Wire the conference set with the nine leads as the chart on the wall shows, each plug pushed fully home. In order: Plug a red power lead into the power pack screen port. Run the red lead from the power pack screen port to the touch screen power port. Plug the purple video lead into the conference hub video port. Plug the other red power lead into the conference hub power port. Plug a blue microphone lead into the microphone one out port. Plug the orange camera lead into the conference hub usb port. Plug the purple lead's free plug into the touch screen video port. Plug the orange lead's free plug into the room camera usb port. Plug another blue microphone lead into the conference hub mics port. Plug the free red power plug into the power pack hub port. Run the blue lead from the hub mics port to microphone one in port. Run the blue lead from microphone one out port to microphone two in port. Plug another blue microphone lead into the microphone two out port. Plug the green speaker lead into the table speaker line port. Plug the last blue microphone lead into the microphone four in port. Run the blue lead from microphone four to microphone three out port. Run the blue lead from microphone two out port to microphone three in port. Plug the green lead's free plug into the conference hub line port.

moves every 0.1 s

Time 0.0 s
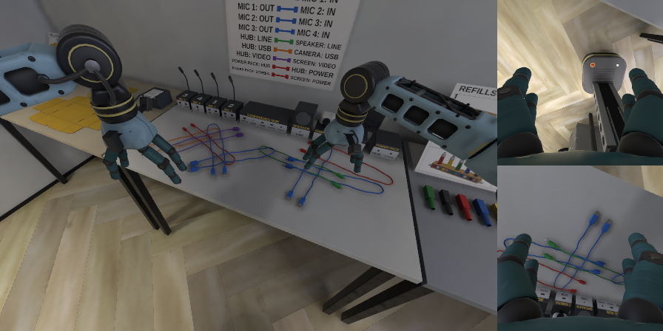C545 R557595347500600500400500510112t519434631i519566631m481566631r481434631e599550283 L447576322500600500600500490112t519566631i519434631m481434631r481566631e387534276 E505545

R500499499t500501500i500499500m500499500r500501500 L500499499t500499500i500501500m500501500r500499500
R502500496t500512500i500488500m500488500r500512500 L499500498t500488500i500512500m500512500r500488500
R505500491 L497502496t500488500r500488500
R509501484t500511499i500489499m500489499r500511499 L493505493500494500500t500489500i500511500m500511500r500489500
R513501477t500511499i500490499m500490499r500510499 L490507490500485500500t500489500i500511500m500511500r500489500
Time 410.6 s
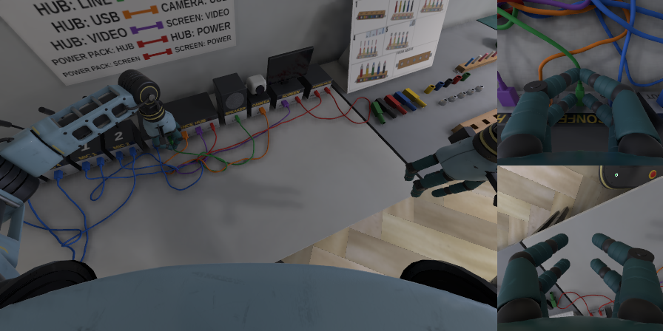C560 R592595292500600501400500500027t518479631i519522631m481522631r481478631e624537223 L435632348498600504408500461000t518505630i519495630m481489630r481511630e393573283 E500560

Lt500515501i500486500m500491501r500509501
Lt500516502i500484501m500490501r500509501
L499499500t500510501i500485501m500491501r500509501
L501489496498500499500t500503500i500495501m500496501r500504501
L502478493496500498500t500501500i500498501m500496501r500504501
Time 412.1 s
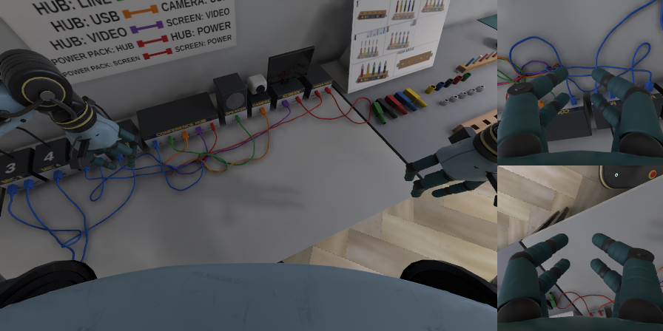C560 R592595292500600501400500500027t518479631i519522631m481522631r481478631e624537222 L420602311500600502401500487027t518521631i519478632m481478631r481522631e374554253 E500560

L461482445498514500500
L465484450498512500500
L473487461
L480490471e508481459
L488494483499501500500
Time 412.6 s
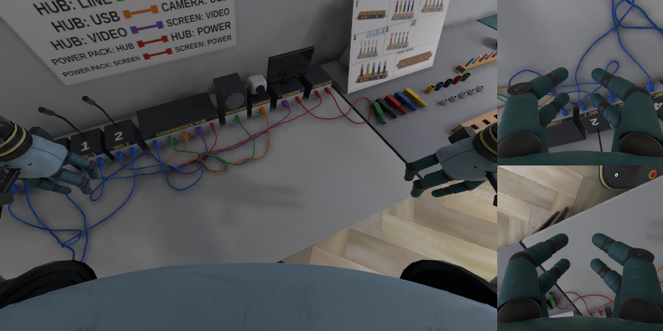C560 R592595292500600501400500500027t518479631i519522631m481522631r481478631e624537223 L408596294500600501400500500027t518521631i519478632m481478631r481522631e374537226 E500560

hold
hold
hold
L500500499
hold
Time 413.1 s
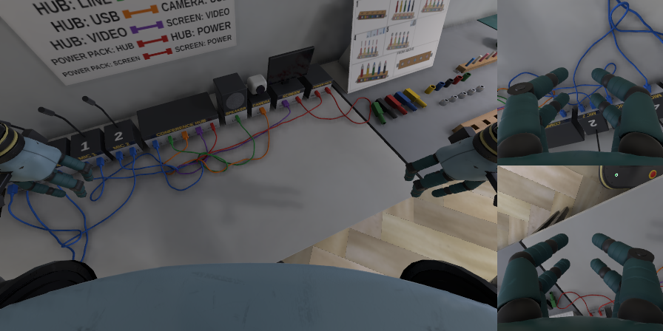C560 R592595292500600501400500500027t518479631i519522631m481522631r481478631e624537222 L407595293500600501400500500027t518521631i519478632m481478631r481522631e374537223 E500560

hold
hold
hold
hold
hold
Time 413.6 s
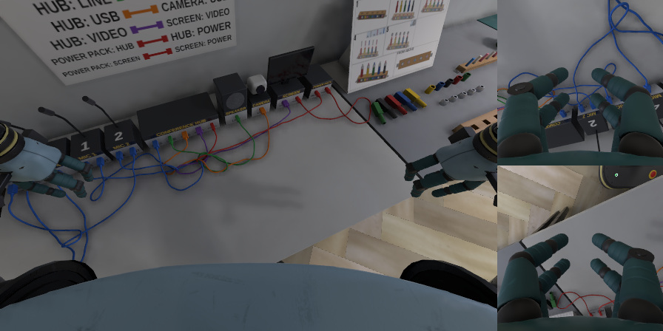C560 R592595292500600501400500500027t518479631i519522631m481522631r481478631e624537222 L407595293500600501400500500027t518521631i519478632m481478631r481522631e374537223 E500560

done
